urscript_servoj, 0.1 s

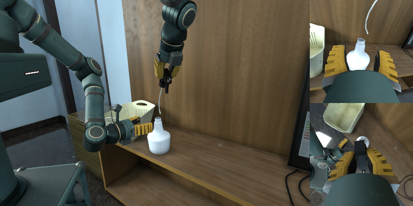R joints -8 73 26 79 -19 35 -68, 550 195 347, -13 53 -84, 98 20 -2, 18. L joints 61 109 25 101 -40 -109 -56, 461 237 150, 83 55 -5, 55 -83 0, 63. Torso joints 32. Camera 462 -367 411, 8 96 -28, 99 -10 -6
servoj([-0.1316, 1.2751, 0.4456, 1.3797, -0.3296, 0.6087, -1.1827]) # right
rq_move(202) # right
servoj([1.0688, 1.9060, 0.4384, 1.7651, -0.6977, -1.9035, -0.9747]) # left
rq_move(71) # left
set_torso([0.032])

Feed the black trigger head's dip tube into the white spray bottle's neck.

servoj([0.0074, 1.3385, 0.5694, 1.3645, -0.3153, 0.6460, -1.3570]) # right
rq_move(236) # right
servoj([1.0669, 1.9476, 0.4498, 1.6903, -0.6814, -1.8892, -0.9452]) # left
rq_move(74) # left
